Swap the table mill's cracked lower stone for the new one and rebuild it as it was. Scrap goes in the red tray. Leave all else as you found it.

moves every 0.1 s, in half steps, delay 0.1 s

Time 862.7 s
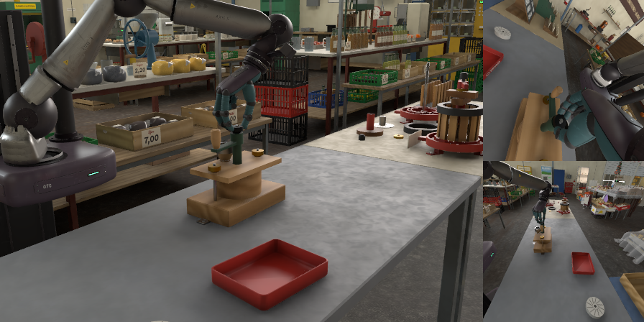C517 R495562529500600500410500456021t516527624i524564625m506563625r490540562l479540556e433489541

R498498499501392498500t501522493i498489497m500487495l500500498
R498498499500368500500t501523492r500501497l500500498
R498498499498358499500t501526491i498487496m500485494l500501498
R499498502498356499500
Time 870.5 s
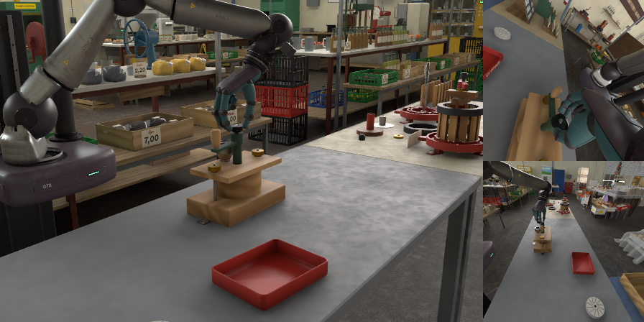C517 R495561529500600500410500457027t515525624i524568625m506567625r490540566l479540559e433489540

Rt500499500m500496500
Ri500497501m500501500
Ri500497501
Ri500496500
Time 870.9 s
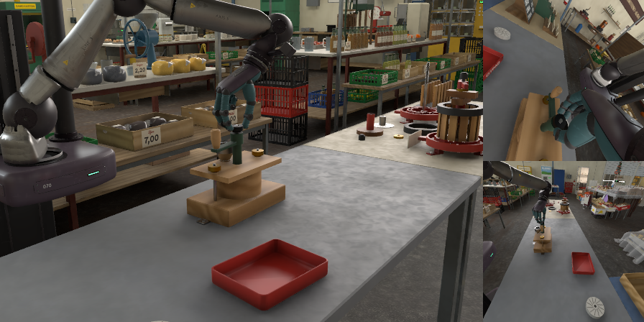C517 R495561529500600500410500457025t515525624i524565626m506565625r490540566l479540559e433489540

Rt501509499i499497499m500495499r500500499
Rt501517496i498493497m500491497r500500497l500500497
Rt501513497i499495498m500493498
R497498501500490500500t501514496i499493498m500493498r500500497
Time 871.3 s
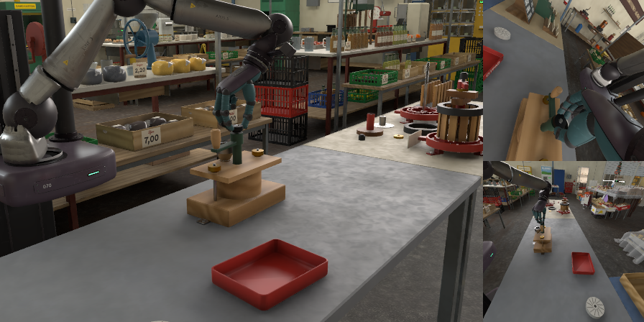C517 R495561529500600500410500457022t515527624i524565625m506563625r490540565l479540558e433489540

R496498500500468500500t502517495i499491497m500492497r500500497l501501498
R496498500500436500500t502518495i498490497m500491497r500500497l501501498
R497498498500400500500r500500497l500501498
R498498499500374500500r500500497l500500498
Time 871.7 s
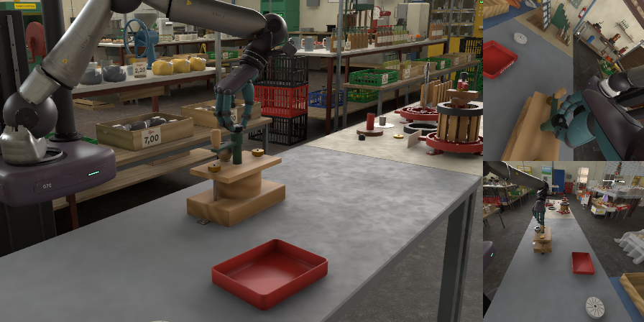C517 R495562529500600500423500436021t516528624i524564625m507563625r490540561l479541555e430487541

R498498499500362500500l500500498
R498498499500358500500r500501498l500501498
R500498500500356500500t501519494m499491496r500501498l500501498
R499498502501356498500t501522493i499489497m499490496
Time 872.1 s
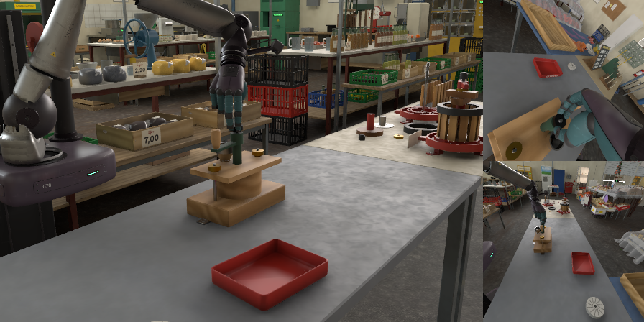C517 R494561529499600501496501400021t516528624i523564625m506562625r490540558l478541552e415477540

R499498502501356498500t501525491i499487496m499489495r499501499
R499498502499366497500t501526491
R499498502499386497500m500488495r500502499
R498498503499402497500
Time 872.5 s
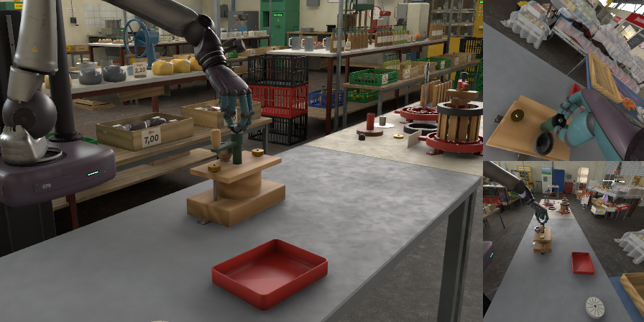C517 R494561528499600500573501431020t515529624i524564625m505562625r490541557l478542551e397469532

R498498503501414498500
R498498503501422498500
R498498503503428499500
R498498503502432501500
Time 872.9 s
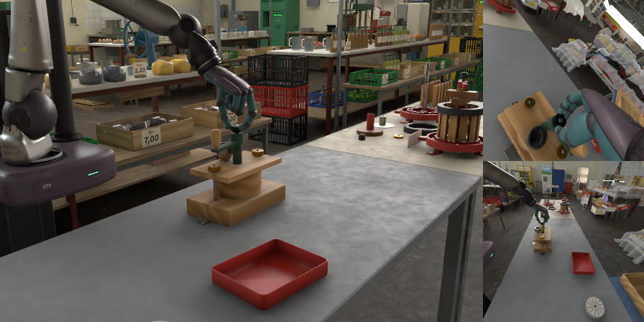C517 R495561528499600499597500477020t514529624i525565625m506563625r490543556l478542551e389468528

R498498503502434501500
R498498503503430499500e512504456
R498498503503426499500
R498498503503422499500
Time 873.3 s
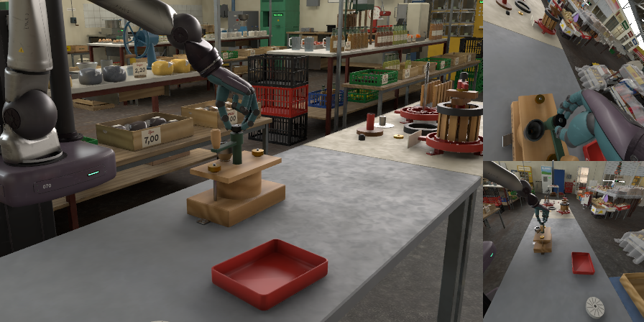C517 R495561528499600499598501519020t514529624i525564625m506563625r490543556l478542551e390468523

R497498505503416499500
R497498505503396502500t504525491m500487494
R497498505503374502500
R497498505503360502500
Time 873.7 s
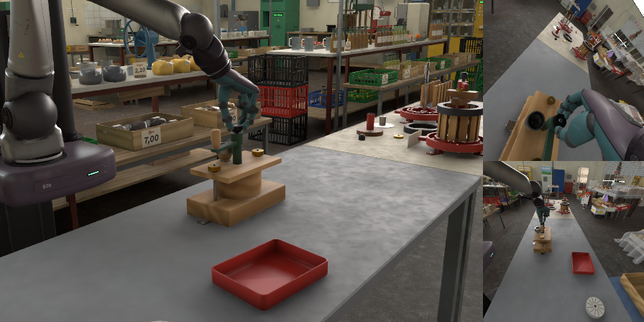C517 R495561528500600498573501568020t514529624i524564625m506563625r490543556l478542551e395471512

R495496504503356502500
R495496504503356502500
R493498503502356504500
R493498503502356504500
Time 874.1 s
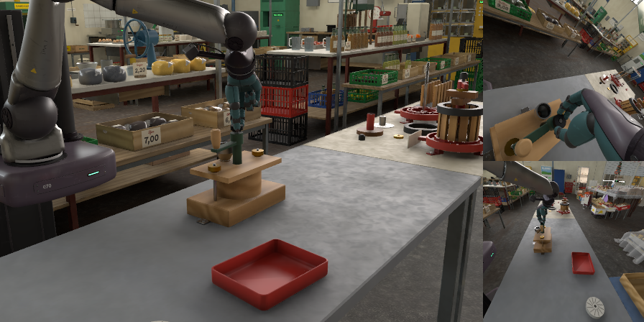C517 R495561529501600499495501600020t515528624i525564625m506562625r490543556l478542551e413482496

R493498500501362503500
R493498500500384504500
R494498499500414504500
R496498500500450504500
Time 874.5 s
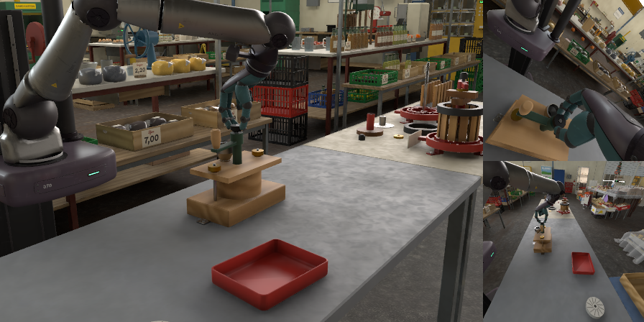C517 R495561529502600500426501567020t515528624i525563625m506562625r490543556l478542551e431495495

hold
hold
hold
Rt503525491i497489496m499489495
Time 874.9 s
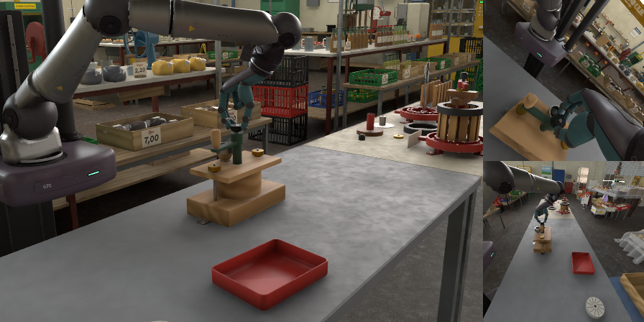C517 R495561529501600500417500555020t516528624i525564625m506562625r490543556l478542551e435498497

R494496499t501513497i499495499m499495498
R494496499500506500500t500499500i501500500m501500500
R496496500500526500500t500498500i501502500m501502500
R496496500499552502500t500496500i500504500m501504500
R497498498500586500500t500494500i500509500m500510500r500499502l500499501
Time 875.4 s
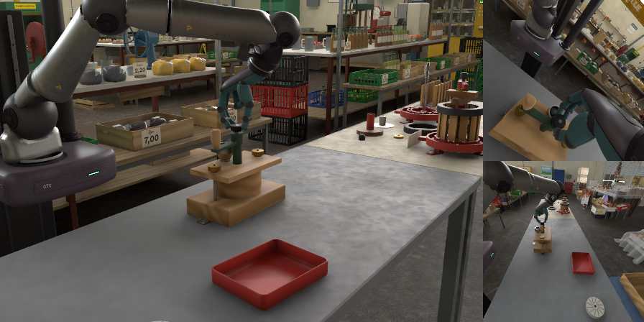C517 R495561529501600500422501562025t515524625i525565625m507564625r490543556l478542551e434497496

R497498498500616500500t501494499i499507500r500499504l501497503
R497498498502636501500t500497500r500497505l500498505
R497496501502644501500t499500500r500499506l500499503
R498498499503646499500t500501500l500500502
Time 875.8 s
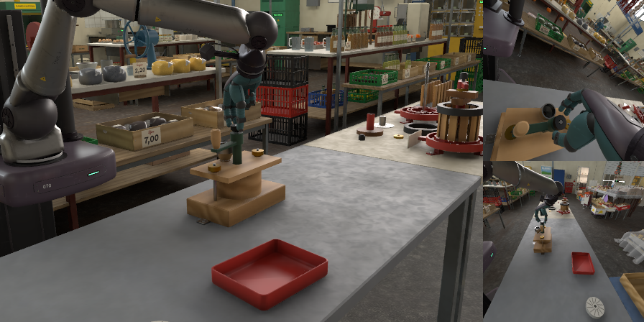C517 R495561529500600499479501598039t515519624i524573625m507573625r490540561l478539555e422489493

R498498499501646498500r500501503l501500502
R498500496501646498500t500501500r500500502
R497498498501642498500l500500502
R497498498501622498500r500499502l500500502
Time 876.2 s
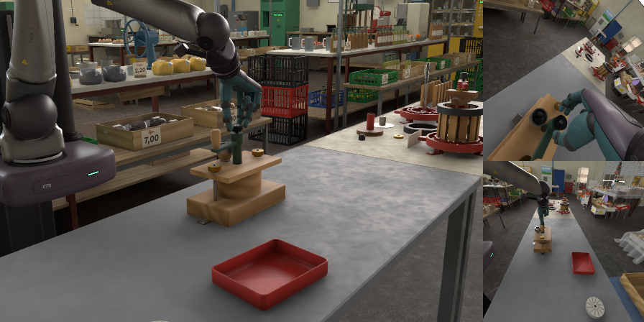C517 R495561529499600499562501578038t515520624i524573625m507573625r491541565l479539557e402475502

R498496499501602498500
R498498499501588498500
R498498499499580497500l500500501
R497496501498574499500
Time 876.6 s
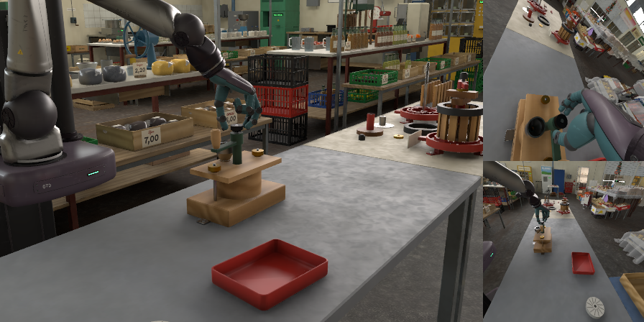C517 R494561529499600500596501526038t515520624i524573625m507573625r491540566l479539559e391469518

R499496502500570500500
R499496502500568500500
R498498499501570498500
R498496499498576499500
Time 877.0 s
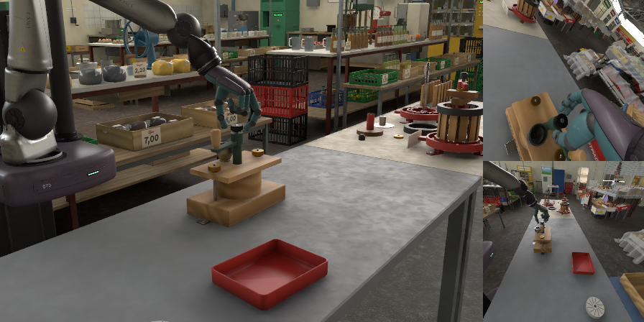C517 R494561529498600500599502484038t515520624i524573625m507573625r491540566l479539560e389468525

R499496497498582499500
R501496498498590499500
R499498497498606499500
R499498497498624499500
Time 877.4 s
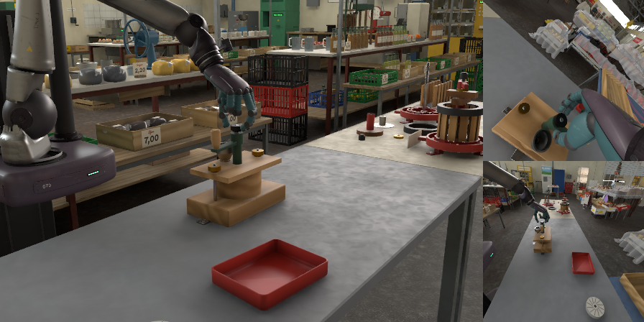C517 R494561529499600501578501438038t515520624i524573625m507573625r491540566l479539560e392468529

R498500499498636499500
R497500501498642499500
R497502501499644502500
R497502501501644503500
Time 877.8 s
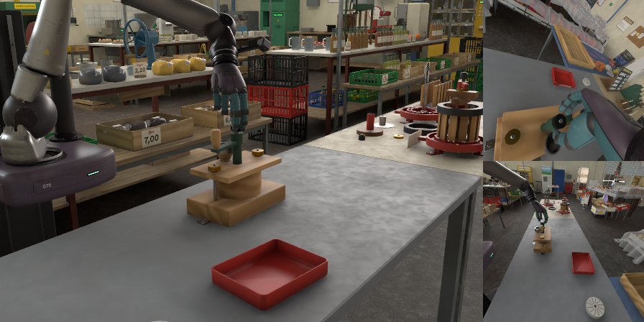C517 R495561529501600500508500400038t515520624i524573625m507573625r491540566l479539560e408473535

R497502501502644501500
R496500502502642501500
R495500501502620501500
R496500500503594502500
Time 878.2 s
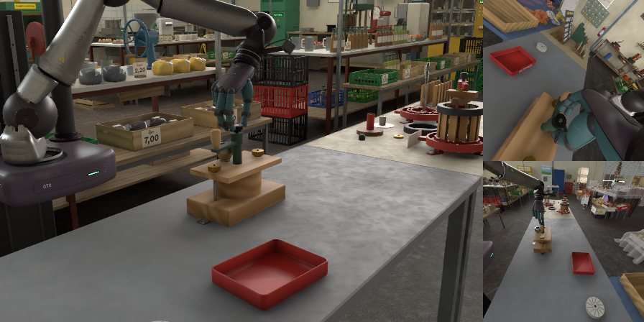C517 R495561529501600499429500429038t515520624i524573625m507573625r491540566l479539560e426483540

R496500500503556502500
hold
R498500499502508501500
hold
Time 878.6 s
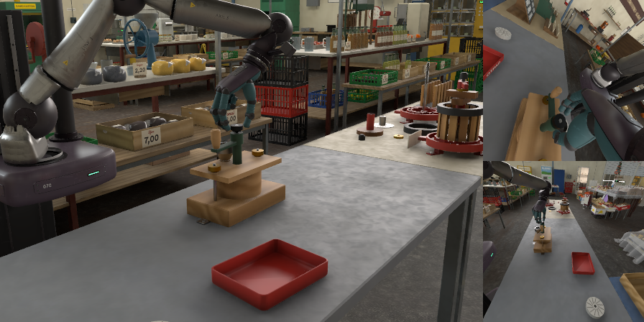C517 R495561529500600500410500456038t515520624i524573625m507573625r491540566l479539560e433489539

hold
R497498501t500504500i500496500m499496500
Rt500505500i500495500
Ri500495500m500496500
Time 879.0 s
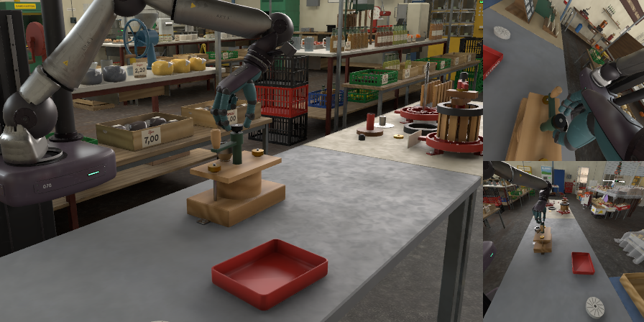C517 R495561529500600501410500457034t515522624i524571625m506571625r491540566l479539560e433489539

Rt500504500i500495500m500496500
Rt500504500i500495500m500496500
Rt500504500i499500500m500496500
Rt500499500i500501500m500496500
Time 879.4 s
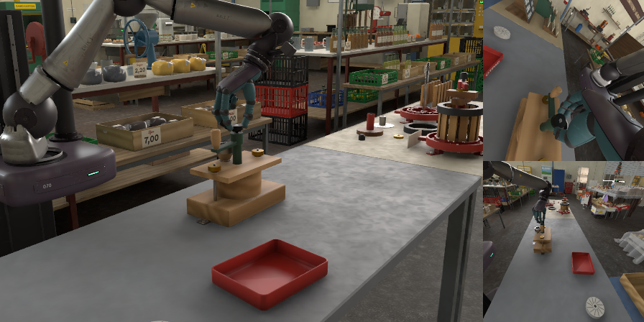C517 R495561529500600501410500457025t515526624i524567626m506567625r491540566l479539560e433489539

Rm500496500
Rt500504499i500497499m500499499
Rt501512497i499493498m500496498r500500498l500500498
R498498499500498500500t501515496i499492498m500495497r500500497l501500497
R498498499500480500500t501516496i499492498m500493497
R497498498500454500500t502518495i499490498m500492497r500500497l501501497
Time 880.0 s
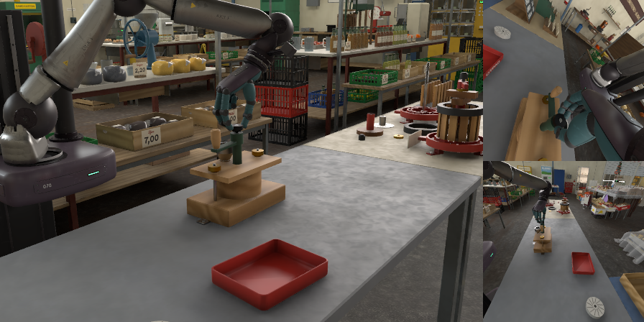C517 R495561529500600501410500456022t515528624i524566625m506564624r491540564l479539558e433489539

R496498500501416498500t502519494i499490497r500500497
R497498498499386497500m499491497l500500498
R498498499498366499500i498490497r499500497l500500498
R498498499498360499500l500500498
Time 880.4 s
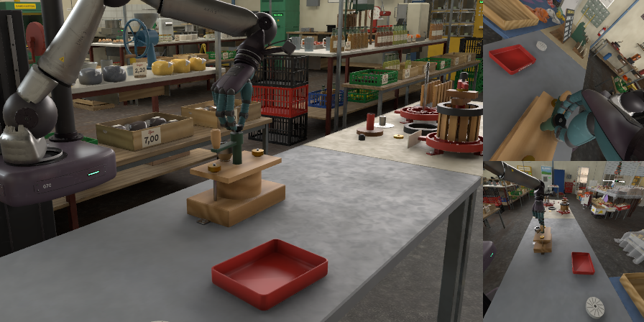C517 R495561529500600501437501423021t515529624i524566625m506564624r491540561l479540555e426484540

R498498499500356500500t503522493i498488497m500491496r500501497l500501498
R498498499500356500500t504524491i499487496m500490495l500501498
R499498502500356500500t504527490i499486496m500489495r500501498
R499498502499360497500r500501498l500501499
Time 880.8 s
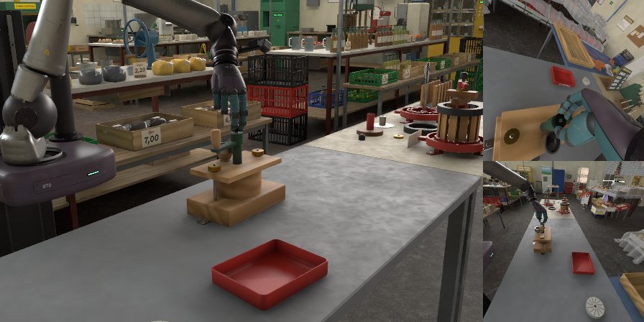C517 R494561529499600501529501404020t514529624i524566625m505563624r490540558l479541552e408473536

R499498502499374497500l500501499
R499498502499392497500r499501499
R498498503500406500500
R498498503501416498500
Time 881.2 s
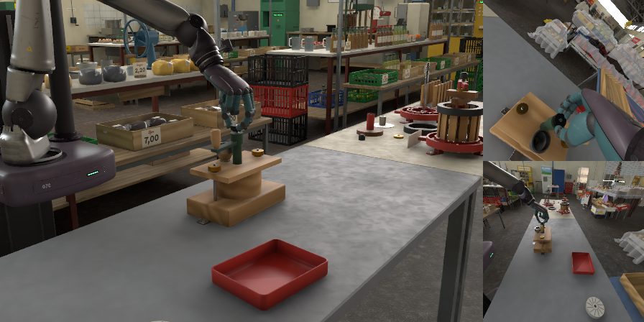C517 R494561528499600500586501450020t514530624i525566625m505563624r490541556l478542551e393468530

R499498502501424498500i497485495r500502499
R499498502501428498500e494500466
R499498502500432500500
R498498503500430500500
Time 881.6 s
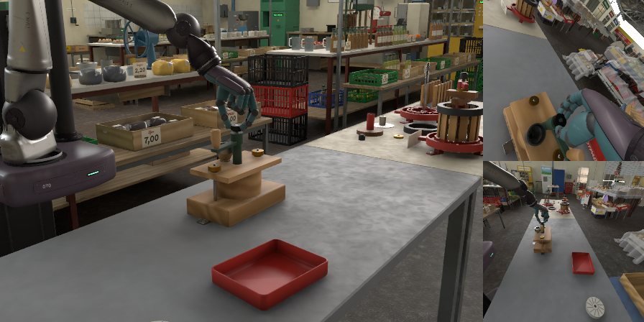C517 R495561528499600499600501494020t513530624i524566625m505563624r490543556l478542551e389468525

R498498503502426501500
R498498503503422499500
R498498503503418499500
R498498503503402499500
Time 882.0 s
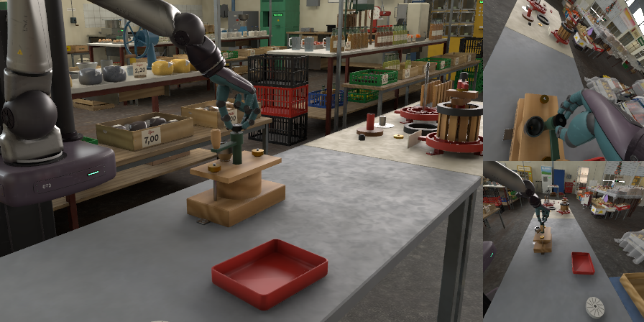C517 R495561528499600499593501538020t513530624i524566625m505563624r490543555l478542551e391469517

R497498505500380500500t506526490
R497498505502364501500e588558399
R497498505502356501500
R495498504502354501500
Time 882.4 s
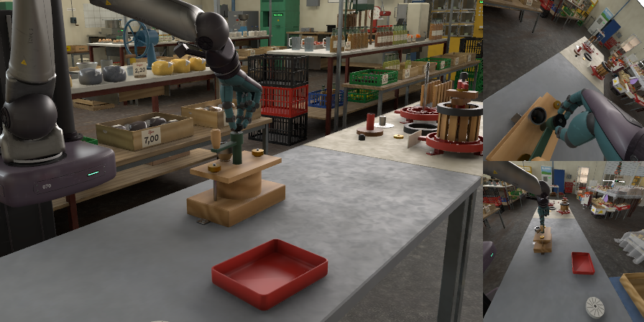C517 R495561529500600499545501589020t514529624i524565625m505563624r490543555l478542551e401475502

R495498504502354501500
R493498503500356500500
R495498501499358502500t506528490i498487496m500491497
R495498501498376503500
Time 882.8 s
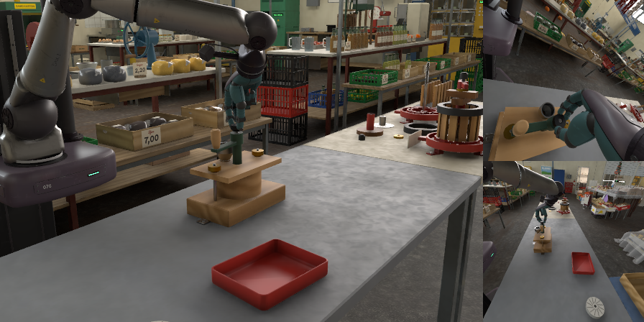C517 R495561529502600500460500591020t515528624i523565625m505562624r490543555l478542551e421489491

R495498501498402503500
R494498499498438503500
R494498499
Rt502528489i498486495
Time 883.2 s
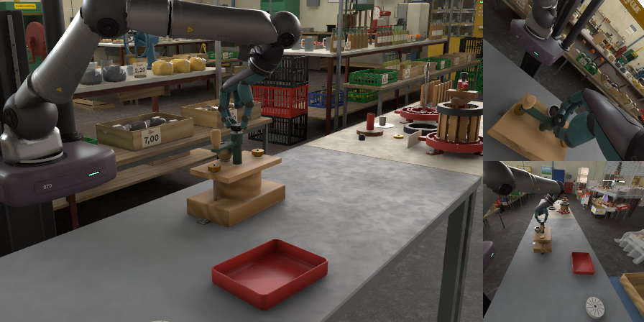C517 R495561529501600501418500557020t517528624i523565625m505561624r490543555l478542551e434499495

R494498499497498501500
hold
Rt502524492i499488497m500493497
Rt501510498i500495499m500497499
R496496500497504501500t500499500i500501500m500501500
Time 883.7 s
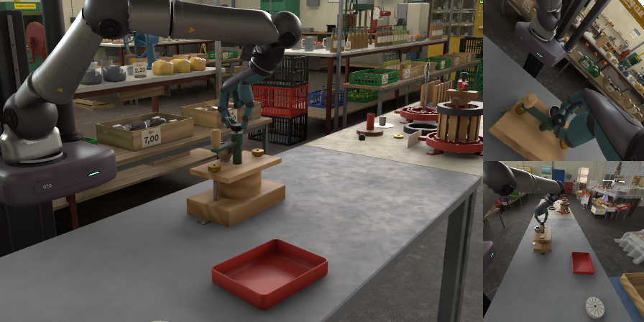C517 R495561529501600501417500555020t516528624i523565625m505561625r490543555l478542551e435499495

R496496500497522501500t500498500i499503500m500503500
R497498498497544501500t500496500i499505500m500505500
R497498498499580502500t500493499i500508500m500510500r500498504l500499503
R497500498500610500500i501505500r500499503
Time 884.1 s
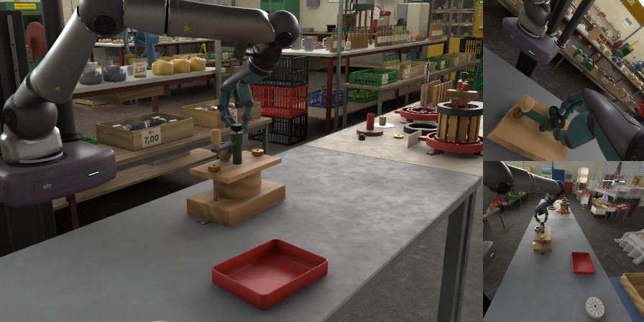C517 R495560529501600500427500568029t516524625i523569625m505566625r490543556l478542551e433498494

R497498498500632500500t499497500m501506500r500498506l501498506
R497498498500642500500t499500500l500499503
R497498501500644500500l500500503e382412542
R498500499500644500500t500501500r500500502l500500502
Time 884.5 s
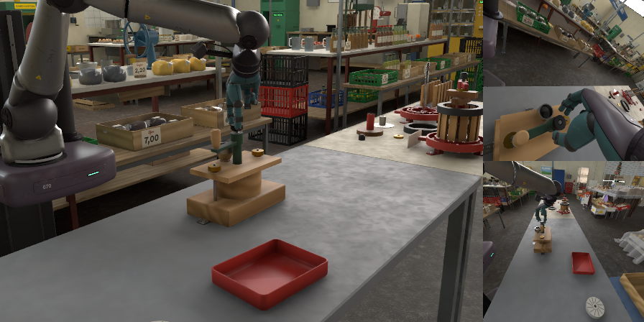C517 R495560529500600499497501600039t515519624i524573625m506573625r490541562l478540556e418487491

R497500498500644500500r500500502
R498500496501644498500r500500502
R498500496499628497500r500500502l501500501
R497498498499606497500r500500502
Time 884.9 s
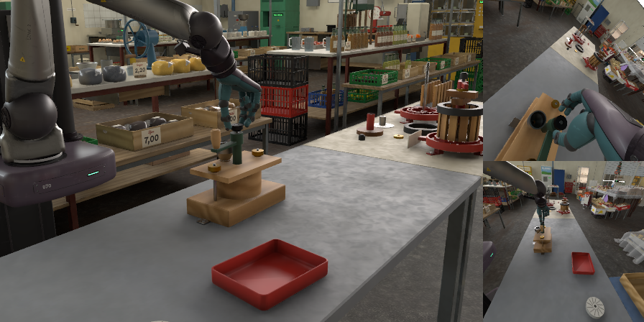C517 R495561529499600500574501567038t515520624i524573625m506573625r490541564l478540558e399473505

R497498498498588499500
R497498498498580499500l500499501
R497498501499574497500
R497496501499572497500
